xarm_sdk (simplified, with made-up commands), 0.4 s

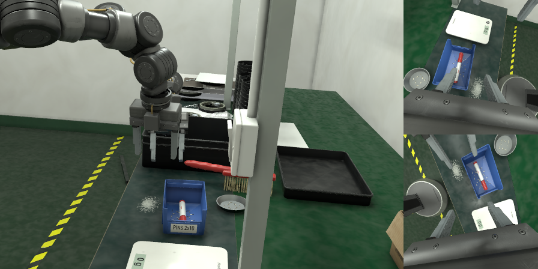R 644 -94 220, 2 16 -99, 99 -11 0, 75. L 660 37 154, 8 -63 -77, -100 -7 -5, 62. Camera 757 -1116 626, -1 94 -33, 100 3 7
right.set_servo_cartesian([643.5, -93.5, 219.7, 179.9, -9.4, 83.4])
right.set_gripper_position(581)
left.set_servo_cartesian([659.8, 36.9, 153.9, -176.5, -39.3, -88.2])
left.set_gripper_position(479)

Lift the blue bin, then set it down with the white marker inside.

right.set_servo_cartesian([643.6, -93.8, 219.9, 179.9, -9.4, 83.5])
right.set_gripper_position(579)
left.set_servo_cartesian([659.9, 37.0, 153.7, -176.7, -39.2, -88.1])
left.set_gripper_position(576)
